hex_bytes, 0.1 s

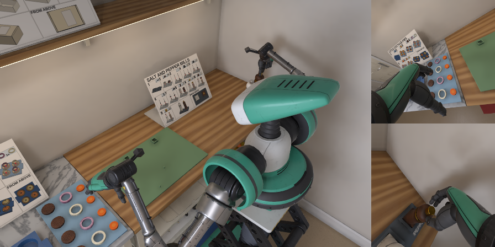R 463 850 1471, 1 100 -1, 40 0 92, 34, tips 14 22 124, 24 71 125, 7 71 125, -10 41 65, -22 39 59. L -262 798 555, 0 100 0, 88 0 -47, 96, tips 15 12 123, 21 -106 124, 4 -106 125, -13 -107 122, -28 -104 102. Base. Camera 1037, 0 65 76, 100 0 0

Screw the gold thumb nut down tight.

8087F88077EF7FB5C0A6F800800800800800800800800800800800800800800800800800800800800800000800800800800800800800800800800800800800800800800800800
